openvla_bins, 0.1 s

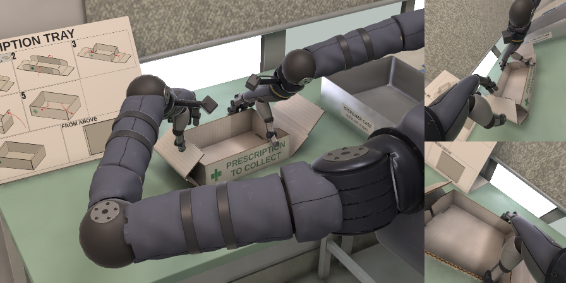R 89 -20 1570, -10 89 45, -54 -43 72, 96, tips 14 -36 107, 21 126 109, 4 128 110, -13 126 109, -29 120 89. L -51 -18 1395, 10 69 72, -25 72 -65, 57, tips 15 -11 124, 24 -83 125, 7 -83 125, -10 -40 66, -21 -39 60. Base. Camera 882, -1 -84 -54

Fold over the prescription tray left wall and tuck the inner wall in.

128 128 128 128 128 128 255 128 128 128 128 128 128 128 128 128 128 128 128 128 128 128 127 129 131 135 139 130 171 128 129 128 128 127 128 128 127 128 128 128 128 128 128 128 128 128 128
